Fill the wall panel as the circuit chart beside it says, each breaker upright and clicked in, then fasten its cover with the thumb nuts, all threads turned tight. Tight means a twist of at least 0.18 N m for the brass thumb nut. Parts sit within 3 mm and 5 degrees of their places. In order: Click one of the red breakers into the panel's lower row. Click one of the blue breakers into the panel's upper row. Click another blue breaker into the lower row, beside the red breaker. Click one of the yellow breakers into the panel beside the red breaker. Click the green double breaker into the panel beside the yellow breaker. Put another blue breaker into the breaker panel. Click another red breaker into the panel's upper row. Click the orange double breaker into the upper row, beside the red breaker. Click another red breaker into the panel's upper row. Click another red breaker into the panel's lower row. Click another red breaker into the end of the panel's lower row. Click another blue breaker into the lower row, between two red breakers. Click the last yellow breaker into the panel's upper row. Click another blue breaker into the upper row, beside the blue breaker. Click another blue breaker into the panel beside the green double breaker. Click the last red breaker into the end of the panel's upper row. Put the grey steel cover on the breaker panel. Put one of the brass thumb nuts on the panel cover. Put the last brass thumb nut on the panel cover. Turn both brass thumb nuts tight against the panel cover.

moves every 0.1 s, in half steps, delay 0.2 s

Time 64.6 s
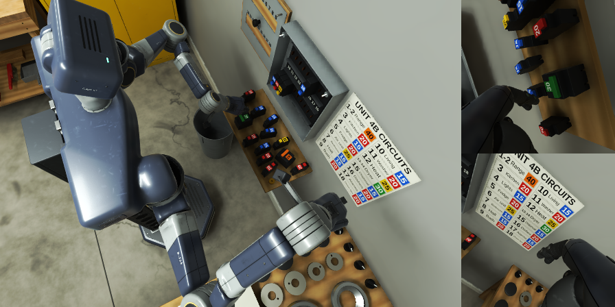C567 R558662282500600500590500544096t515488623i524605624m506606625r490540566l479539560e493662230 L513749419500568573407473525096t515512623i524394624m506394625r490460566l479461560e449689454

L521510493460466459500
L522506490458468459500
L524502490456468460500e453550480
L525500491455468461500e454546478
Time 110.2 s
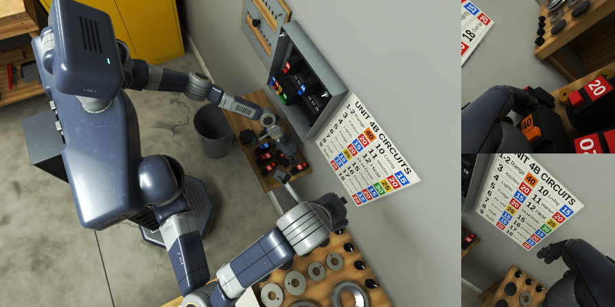C567 R558662282500600500590500544096t515488623i524605624m506606625r490540566l479539560e493662230 L572772363521598496432517572074t515499625i524410626m506409625r490460566l479460559e475705409

Lm499532492r500500497
Lt506437477i498536494m499534491r500500497l501499498
Ll501499498
Lr500500497l501499498
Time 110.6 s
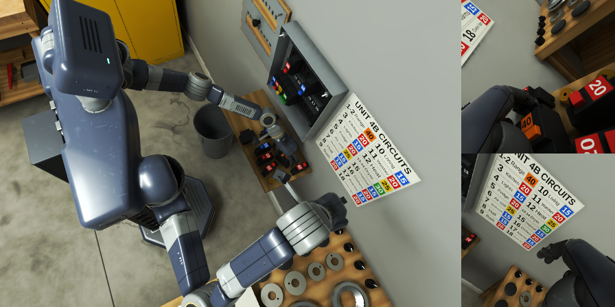C567 R558662282500600500590500544096t515488623i524605624m506606625r490540566l479539560e493662230 L573772363520598496432517572069t515494626i524410626m506409625r490460562l479460556e475705409

L496496501l500500498
L496484501501500496500t507436476r500499497l500500498
L494466502499500492500
L484444497498498488500r500499498l500499498e486494551
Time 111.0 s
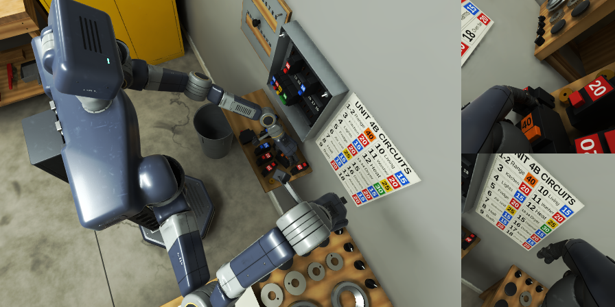C567 R558662282500600500590500544096t515488623i524605624m506606625r490540566l479539560e493662230 L572771363520598496432517572069t514495626i524411626m506410625r490460559l479459554e475705409

L471428491500498487500
L454428482501498491500
L444436479500494494500r500499499
L450442484499486496500
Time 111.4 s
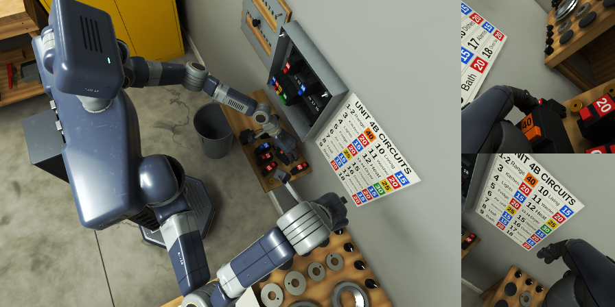C567 R558662282500600500590500544096t515488623i524605624m506606625r490540566l479539560e493662230 L569759362529596497433523571069t515495626i524411626m506410625r490459557l478458552e472704420

L461446492499478496500
L473450501499470496500
L479450507499464496500
L482450510497462497500
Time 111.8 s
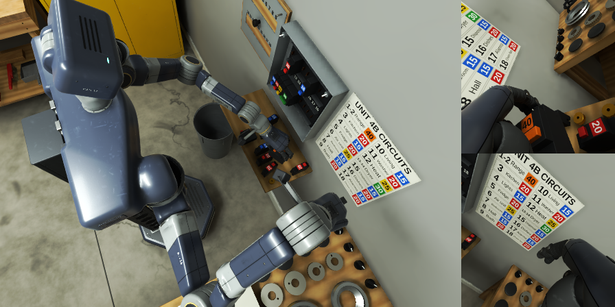C567 R558662282500600500590500544096t515488623i524605624m506606625r490540566l479539560e493662230 L559747360532595500426525562069t515495626i524411626m506410625r490458556l478458551e466705429

L482450510497462497500
L481450513499462496500
L481450513499462496500
L482450510499462496500
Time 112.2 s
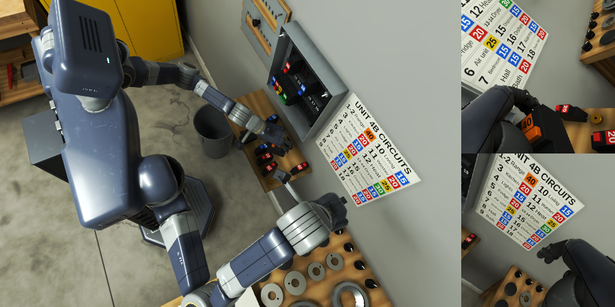C567 R558662282500600500590500544096t515488623i524605624m506606625r490540566l479539560e493662230 L556737362534594508412528538069t515495626i524411626m506411625r490458556l478458551e463710426

L482450508499462496500
L482450508499462496500
L481452511499462496500
L482452515499466492500
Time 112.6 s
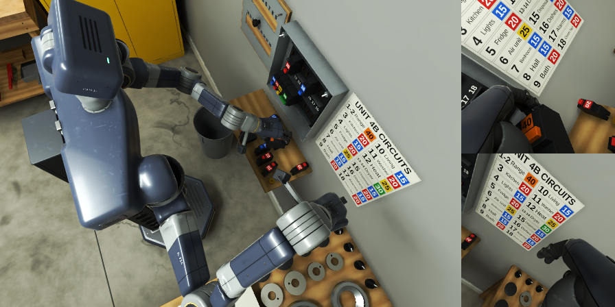C567 R558662282500600500590500544096t515488623i524605624m506606625r490540566l479539560e493662230 L552726365533593516406532510069t515495626i524412626m506411625r490458556l478458551e465711421

L481454519500470489500
L480460528504480480500
L481464536507488472500e483506523
L480468541510494467500e471512533
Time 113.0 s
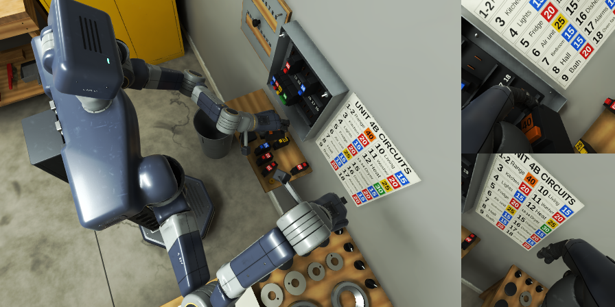C567 R558662282500600500590500544096t515488623i524605624m506606625r490540566l479539560e493662230 L549716369535591523409539487069t515495626i524412626m506411625r490458556l478458551e469710416

L481468543511496464500e465516533
L481468543511496464500e461518533
L483468542511496464500e458516532
L483470542510494463500e455516530
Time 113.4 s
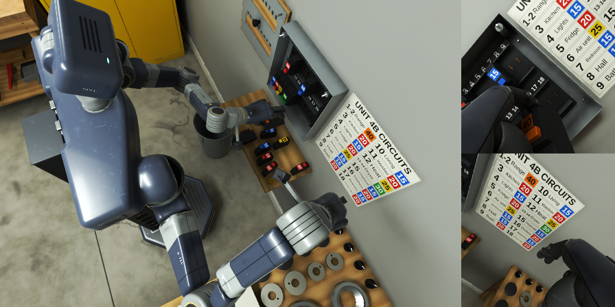C567 R558662282500600500590500544096t515488623i524605624m506606625r490540566l479539560e493662230 L546708378556577531423562486069t515495626i524412626m506411625r490458556l478458551e462713423

L482468545510494463500e455514530
L482468545511496464500e457510530
L482470545511496464500e459506529
L483470544510494463500e463502528
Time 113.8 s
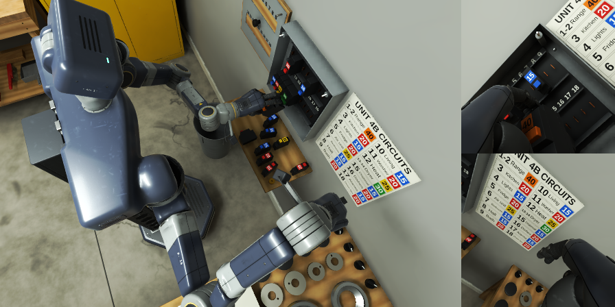C567 R558663282500600500590500544096t515488623i524605624m506606625r490540566l479539560e493662230 L544701388573556539443582489069t515495626i524412626m506411625r490458556l478458551e453716429

L483470544510494463500e467498526
L483470544511496464500
L483468544511496464500
L484468546510496463500
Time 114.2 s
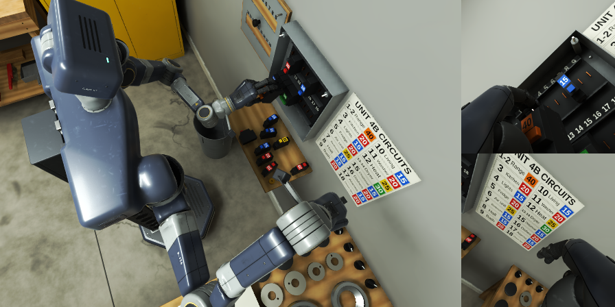C567 R558662282500600500590500544096t515488623i524605624m506606625r490540566l479539560e493662230 L541694397584531545468595495069t515495625i524412626m506411625r490458556l478458551e444717436

L486470545510496463500
L486470545508494463500
L488470544509494465500
L499474540509496471500
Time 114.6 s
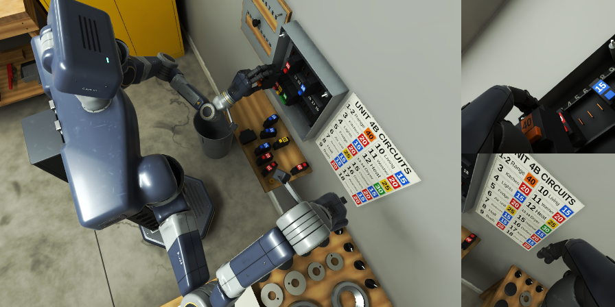C567 R558662282500600500590500544096t515488623i524605624m506606625r490540566l479539560e493662230 L538686407587503549496600502069t515495625i524412626m506411625r490458556l478458551e439715441

L513480538505498479500
L520490527502498489500
L518494515501498496500
L508498506
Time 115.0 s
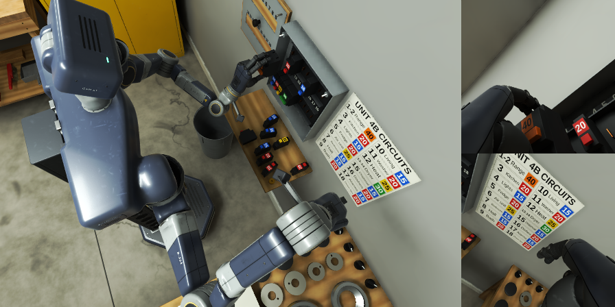C567 R558662282500600500590500544096t515488623i524605624m506606625r490540566l479539560e493662230 L540681416585484551515599507069t515495625i524412626m506411625r490458556l478458551e440712443

L501498502
L496498501
hold
hold
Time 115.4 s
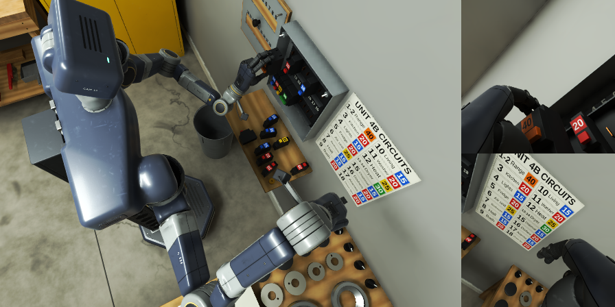C567 R558662282500600500590500544096t515488623i524605624m506606625r490540566l479539560e493662230 L542681417584483551515599507069t515495625i524412626m506411625r490458556l478458551e442711443

hold
L497500499t508435476i497534494m499532492r499499499
hold
hold
hold
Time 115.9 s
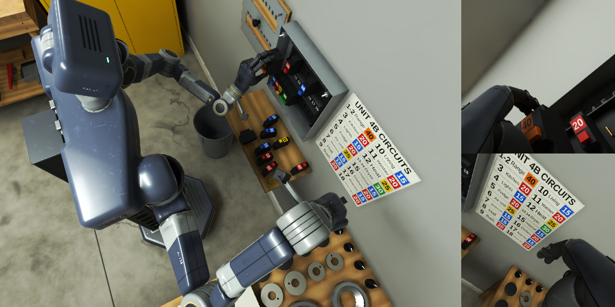C567 R558662282500600500590500544096t515488623i524605624m506606625r490540566l479539560e493662230 L542681417584483551515599507069t516496626i524412626m506411625r490457556l478458551e442711443

L507498502497500503500e513494500
L520498504493500505500
L534496513
L543496521t503435476i498533494m500530492
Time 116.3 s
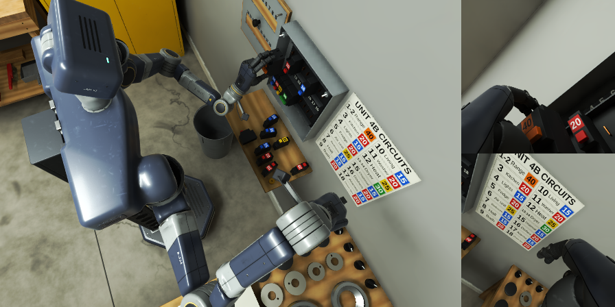C567 R558662282500600500590500544096t515488623i524605624m506606625r490540566l479539560e493662230 L544681417584485552514599505069t518496626i523412626m505412625r490457556l478458551e443711443

L546498522500500500500
L543498521
L534498520
L524498515
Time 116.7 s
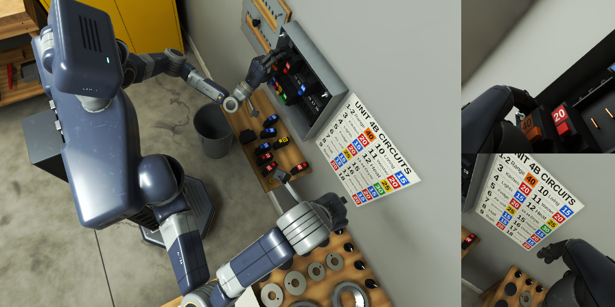C567 R559662282500600500590500544096t515488623i524605624m506606625r490540566l479539560e493662230 L554681421584487552513599504069t516496625i523412625m506412625r490457556l478458551e449709441

L514498510
hold
hold
hold
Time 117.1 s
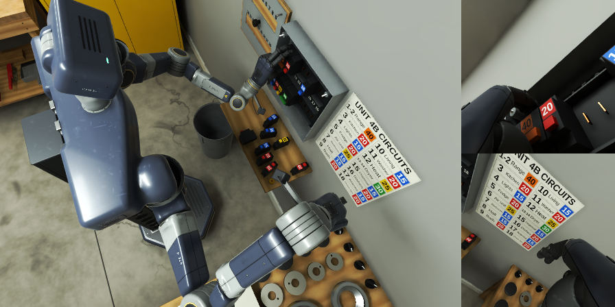C567 R558662282500600500590500544096t515488623i524605624m506606625r490540566l479539560e493662230 L559681423584487552513599504069t515496625i523413625m506412625r490457556l478458551e453707440

L512500511
L521500518
L522500520
hold
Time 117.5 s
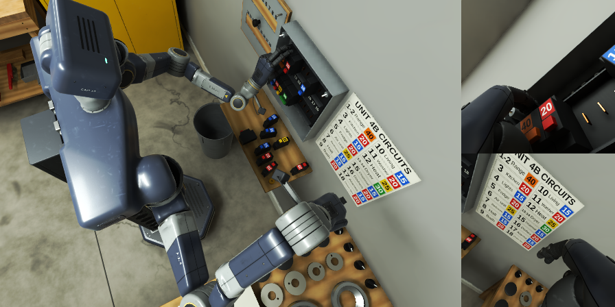C567 R558662282500600500590500544096t515488623i524605624m506606625r490540566l479539560e493662230 L559681423585486552514599504069t514497625i522413625m505412625r490457556l478458551e453706440

L523502517
L519502517501498502500
L503502508
L487502500
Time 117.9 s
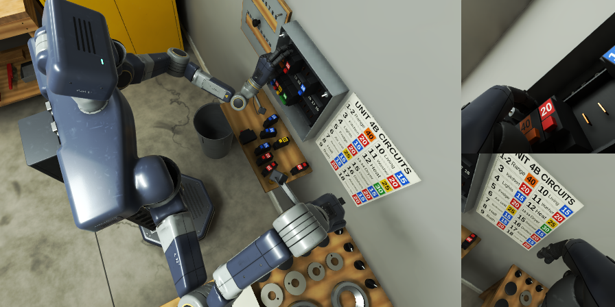C567 R557662281500600500590500544096t515488623i524605624m506606625r490540566l479539560e493662230 L559681423585486551514599504069t514497625i522414625m505413624r490457556l478458551e454706439

L484502497
hold
L486500496
hold
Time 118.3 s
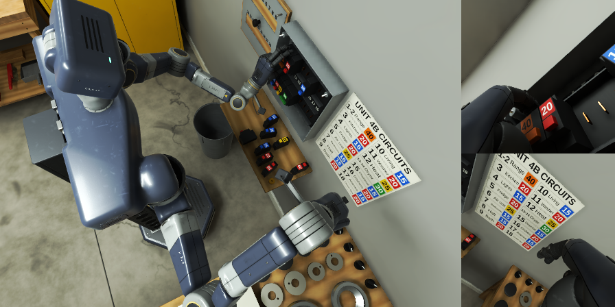C567 R560663282499600500590501544096t515488623i524605624m506606625r490540566l479539560e493662230 L559681423584486552513599504069t515496625i523413625m506412625r490457556l478458551e452707440

hold
hold
hold
L486498496499500498500
